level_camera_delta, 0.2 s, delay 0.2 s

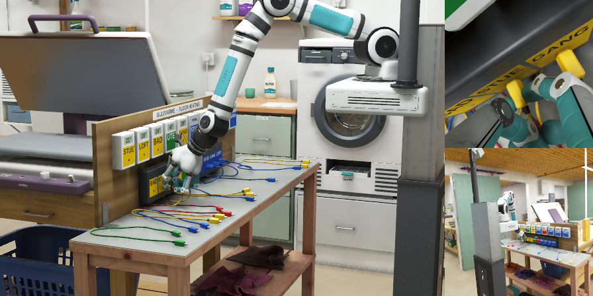R -169 505 2131, -57 79 22, 74 61 -29, 39, tips 0 28 101, 11 2 141, 16 22 108, -16 22 108, -13 3 142. Base. Camera 562, 0 18 98, 100 0 0

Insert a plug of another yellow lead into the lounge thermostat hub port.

R501502500500500501499t500500500i484496491m500500500r500500499l516496491 B500500500
